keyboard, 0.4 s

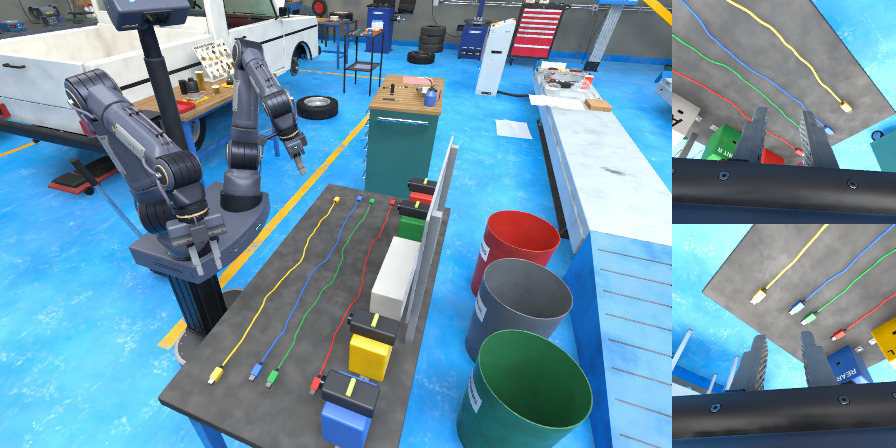R -285 548 566, 13 96 -23, 87 0 49, 30. L -112 542 1022, 25 97 8, -33 0 95, 30. Base. Camera 1665, 0 60 80, 100 0 0

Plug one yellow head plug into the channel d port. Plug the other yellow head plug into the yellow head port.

R> d7 f64 s16 k5 e14 l2 L> d33 f62 w58 i3 q14 l5
